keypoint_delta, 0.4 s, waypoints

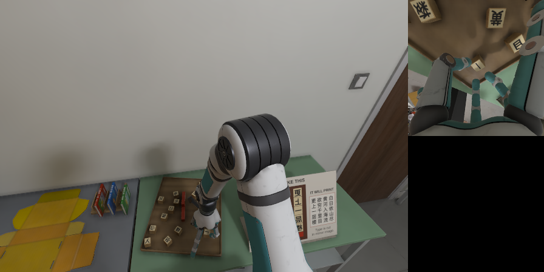R 12 816 438, 0 100 0, 99 0 -16, 40, tips 0 -28 147, 112 -37 129, 16 22 146, -17 23 147, -113 -36 129. Base. Camera 876, 0 58 81, 100 0 0

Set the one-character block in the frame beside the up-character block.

R505521505504499499495499500t500501500i500500500m500500500r500500500l500500500 B500500500
